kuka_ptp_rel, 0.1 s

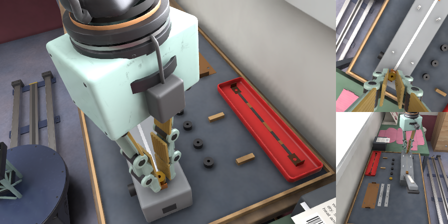R joints 45 46 102 0 32 -158, 584 -557 887, 0 0 -100, 92 38 0, 17. Torso joints 150. Camera 562 -781 1245, 16 67 -72, 94 -34 -11

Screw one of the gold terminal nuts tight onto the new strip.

PTP_REL {A1 0.01, A2 0.00, A3 0.01, A4 0.03, A5 -0.01, A6 8.75}
GRIP(0.0)
